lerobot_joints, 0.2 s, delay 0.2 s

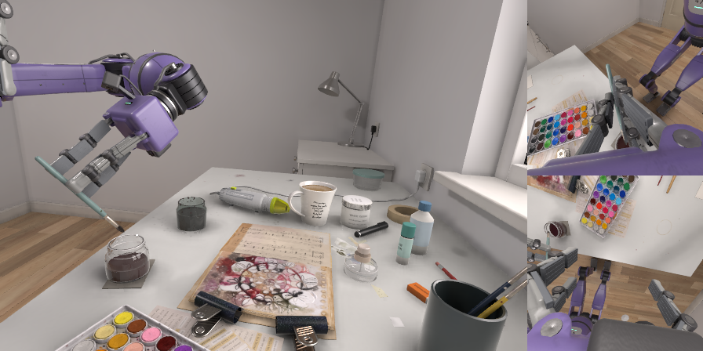R joints 151 75 -85 104 -62 99 -117, 547 -126 315, 0 0 -100, 0 -100 0, 128. L joints 111 84 -73 102 -30 75 -85, 513 91 194, -40 -71 -59, -87 49 -1, 7. Torso joints 269. Camera 834 -283 324, -11 96 -26, 99 13 5
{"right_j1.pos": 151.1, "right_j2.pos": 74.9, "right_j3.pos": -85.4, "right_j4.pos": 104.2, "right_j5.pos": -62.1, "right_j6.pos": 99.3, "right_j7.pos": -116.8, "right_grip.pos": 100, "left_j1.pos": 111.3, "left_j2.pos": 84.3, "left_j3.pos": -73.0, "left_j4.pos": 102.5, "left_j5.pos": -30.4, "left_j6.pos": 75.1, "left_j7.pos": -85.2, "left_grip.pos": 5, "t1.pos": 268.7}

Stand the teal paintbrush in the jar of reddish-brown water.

{"right_j1.pos": 151.4, "right_j2.pos": 74.9, "right_j3.pos": -85.3, "right_j4.pos": 104.1, "right_j5.pos": -61.9, "right_j6.pos": 99.6, "right_j7.pos": -116.8, "right_grip.pos": 100, "left_j1.pos": 109.3, "left_j2.pos": 83.6, "left_j3.pos": -74.6, "left_j4.pos": 101.1, "left_j5.pos": -30.9, "left_j6.pos": 74.4, "left_j7.pos": -88.5, "left_grip.pos": 0, "t1.pos": 266.0}
